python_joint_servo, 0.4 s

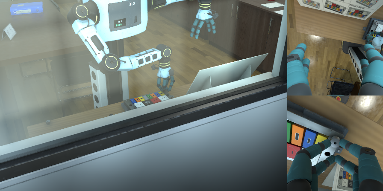R joints 36 -5 -82 86 -149 93 160, 297 127 63, 8 3 -100, -25 97 1, 14, tips 18 -15 130, 19 16 131, -19 6 127, -19 -6 127. L joints 118 98 -103 133 -82 103 -54, 322 361 337, 0 0 -100, 0 -100 0, 112, tips 19 66 131, 19 -66 131, -19 -66 131, -19 66 131. Torso joints 787. Base. Camera 1538 -896 966, -71 49 -51, 59 81 -3
right.servo_j([0.628, -0.093, -1.439, 1.493, -2.608, 1.623, 2.785])
right.gripper.move(0.014)
right.move_thumb(0.018, -0.015, 0.130)
right.move_index(0.019, 0.016, 0.131)
right.move_middle(-0.019, 0.006, 0.127)
right.move_ring(-0.019, -0.006, 0.127)
left.servo_j([2.053, 1.703, -1.792, 2.315, -1.440, 1.800, -0.937])
left.gripper.move(0.112)
left.move_thumb(0.019, 0.066, 0.131)
left.move_index(0.019, -0.066, 0.131)
left.move_middle(-0.019, -0.066, 0.131)
left.move_ring(-0.019, 0.066, 0.131)
torso.move(0.787)
base.move(0.000, 0.000, 0.000)

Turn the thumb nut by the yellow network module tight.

right.servo_j([0.608, -0.099, -1.419, 1.493, -2.635, 1.646, 2.892])
right.gripper.move(0.001)
right.move_thumb(0.018, -0.012, 0.130)
right.move_index(0.019, 0.010, 0.129)
left.servo_j([2.052, 1.702, -1.792, 2.314, -1.440, 1.799, -0.938])
